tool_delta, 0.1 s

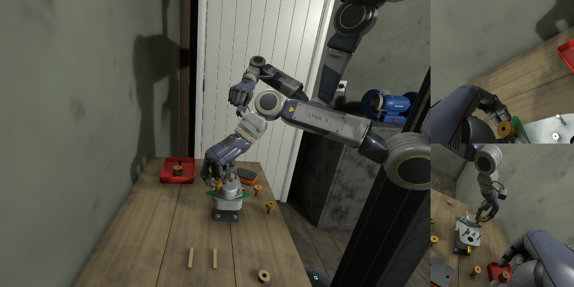R 109 203 779, -15 95 -27, -45 -31 -84, 10, tips 15 29 125, 15 65 125, 6 43 74, -10 40 66, -21 39 59. L 28 315 485, 1 100 0, 96 -1 29, 18, tips 15 -31 124, 24 -64 125, 6 -65 125, -10 -41 58, -21 -41 53. Base. Camera 430, 2 39 92, 100 -6 0

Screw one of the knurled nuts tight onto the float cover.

R500500500500500500499t500499500i500500500m500500500r500500500l500499499 L499500500501500550485t501485495i499508498m500507497r499499499l500500500 B500500500
